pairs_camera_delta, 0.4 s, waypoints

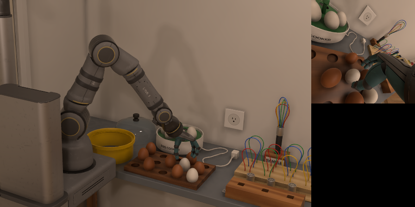R 110 194 1816, -3 94 34, 93 -10 36, 51, tips 12 7 104, 18 71 106, 4 72 105. Base. Camera 1701, 3 -94 -33

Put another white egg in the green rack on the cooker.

position x=-1 y=+37 z=+13 rotation rx=-0.4 ry=-0.3 rz=-0.4 grip=-14 thumb thumb_x=+0 thumb_y=+7 thumb_z=+0 index index_x=+0 index_y=-7 index_z=+0 middle middle_x=+0 middle_y=-8 middle_z=+0 | base forward=+0 left=+0 turn_left=+0.0
